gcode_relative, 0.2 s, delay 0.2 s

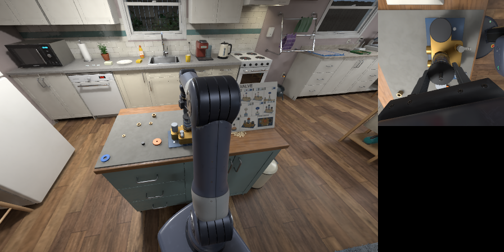R 487 -175 1064, 0 1 -100, -99 10 0, 57. Base. Camera 12 109 1499, 63 -39 -67, -52 -85 0

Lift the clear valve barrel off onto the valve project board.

G91 G1 X-0.2 Y0.1 Z2.4 A-0.2 B0.1 C24.3 S47.6
